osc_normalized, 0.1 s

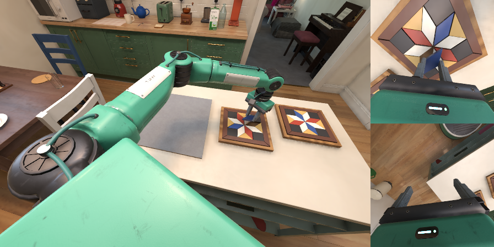R 458 -461 308, 0 0 -100, 0 100 0, 110. L 704 74 70, 0 0 -100, 37 93 0, 33. Base. Head 38 49. Camera 117 45 580, 51 40 -76, 61 -79 0

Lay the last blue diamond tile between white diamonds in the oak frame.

[0.000, 0.000, 0.000, 0.000, 0.000, 0.000, -1.00, 0.004, -0.030, -0.034, -0.003, 0.003, 0.018, 1.00, 0.000, 0.000, 0.000, 0.000, 0.000]
